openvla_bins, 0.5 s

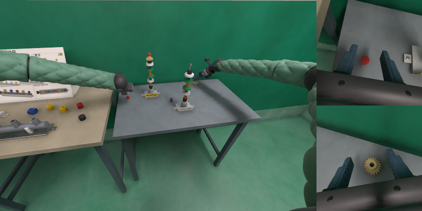R 329 -239 1033, -46 20 87, 76 -41 50, 64. L -225 -105 871, -7 9 99, 99 -7 8, 45. Camera 545, 0 -77 -64

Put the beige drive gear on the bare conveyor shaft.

126 148 145 129 128 127 84 127 128 128 128 128 128 103
